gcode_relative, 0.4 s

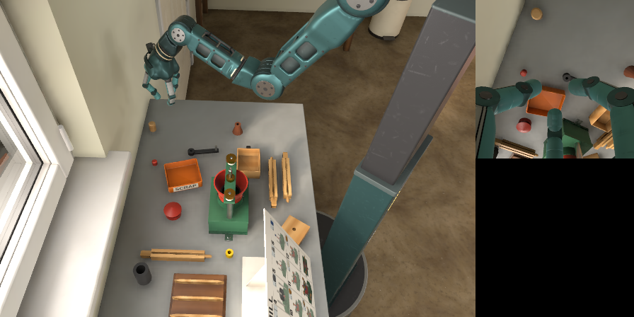R 538 173 222, 0 0 -100, -79 -61 0, 36, tips 0 -26 152, 23 13 153, -23 13 152. Base. Camera -189 758 1042, 38 -50 -78, -78 -63 3

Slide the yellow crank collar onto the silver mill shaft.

G91 G1 X-33.8 Y15.8 Z0.2 A0.0 B-0.1 C11.3 S35.9
